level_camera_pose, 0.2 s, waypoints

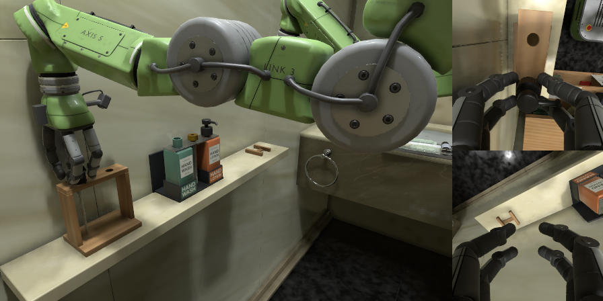R 127 151 888, -23 95 23, -88 -10 -47, 29, tips 18 -23 147, 18 23 147, -18 22 147, -18 -22 146. L -285 231 516, -2 100 1, 82 2 -57, 24, tips 18 20 146, 18 -20 147, -18 -20 147, -18 20 147. Base. Camera 386, 0 35 94, 100 1 0
R532538472477595523412490453029t500500500i500500500m500500500r500500500 L429558379498600501582502443024t500500500i500500500m500500500r500500500 B500500500

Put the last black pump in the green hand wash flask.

Rm500499499 L429558379498600501582502443018t500495500i500505500m500505500r500495500
